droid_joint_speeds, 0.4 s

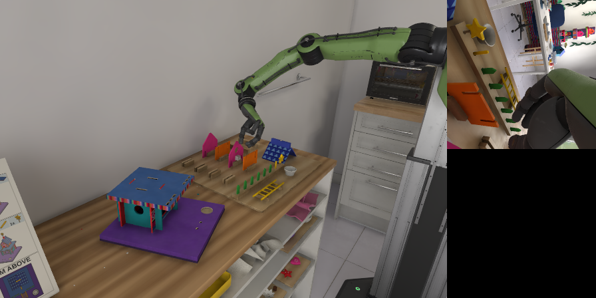R joints -49 85 51 74 -4, 317 -609 1002, 69 -3 -72, 4 100 -1, 17, tips 15 31 124, 24 63 125, 6 63 125, -10 40 66. Torso joints 816. Base. Camera 1244 -20 1439, -74 -55 -39, -61 79 3

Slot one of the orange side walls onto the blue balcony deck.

[-0.18, 0.06, 0.01, 0.11, 0.05, 0.82, 0.000, 0.000, 0.000, 0.000, 0.000, 0.000, 0.000, 0.000, 0.000, 0.000, 0.000, 0.000, 0.000, 0.000, 0.000, 0.000]
